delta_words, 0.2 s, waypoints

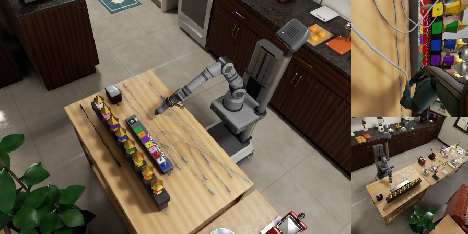R -40 1389 1088, -42 78 46, -66 8 -74, 3, tips 15 27 90, 15 49 91, 6 38 53. Base. Camera 1444, 4 80 60, 100 -5 0

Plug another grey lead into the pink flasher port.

R up 61 near 18 tipnear 7 cw 3 tipright 3 close 3t500504498i501496498m500500500 B500500500
